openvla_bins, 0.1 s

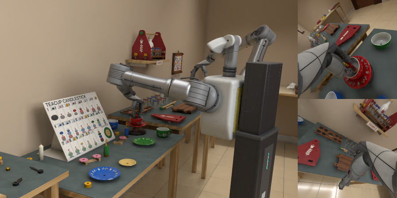R 354 -141 2125, -5 98 18, -76 -16 63, 104, tips 9 -10 133, 25 112 135, 7 113 135, -11 113 131. L -78 103 1900, -7 98 19, -69 9 -72, 16, tips 16 -33 134, 26 -65 135, 6 -65 135, -11 -47 60. Base. Camera 570, 5 -98 -19

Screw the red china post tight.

128 128 128 128 128 128 255 128 128 128 128 128 128 128 128 128 128 128 128 128 128 128 126 167 135 2 128 128 128 128 128 128 128 128 128 128 128 128 128 128 128
